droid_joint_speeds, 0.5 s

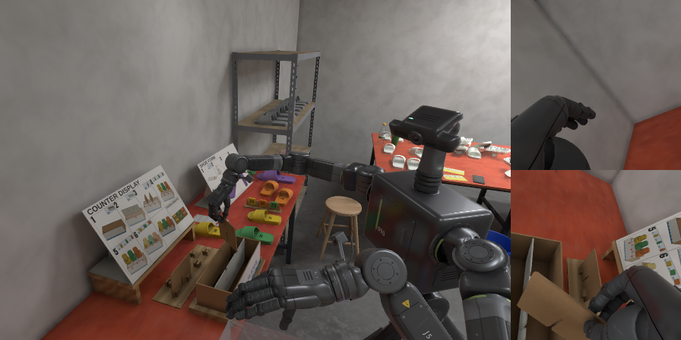R joints 81 60 -70 84 90 -68 -5, 547 -337 248, -10 2 -100, 88 47 -8, 0, tips 16 42 123, 21 55 124, 3 54 122, -10 40 66, -21 39 59. L joints 61 53 -29 122 41 -76 40, 532 255 426, 57 -6 -82, -82 9 -57, 96, tips 15 12 123, 21 -106 124, 4 -106 125, -13 -107 122, -28 -104 102. Torso joints 320. Base. Camera 619 619 867, -19 -90 -40, -98 20 2

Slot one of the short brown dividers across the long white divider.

[-0.11, 0.01, 0.12, 0.10, 0.34, -0.04, -0.95, 1.00, 0.000, 0.000, 0.000, 0.000, 0.000, 0.000, 0.000, 0.000, 0.000, 0.000, 0.000, 0.000, 0.000, 0.000, 0.000, 0.00, 0.00, 0.00, 0.00, 0.00, 0.00, 0.00, 0.00, 0.000, 0.000, 0.000, 0.000, 0.000, 0.000, 0.000, 0.000, 0.000, 0.000, 0.000, 0.000, 0.000, 0.000, 0.000, 0.001, 0.000, 0.000, 0.000]
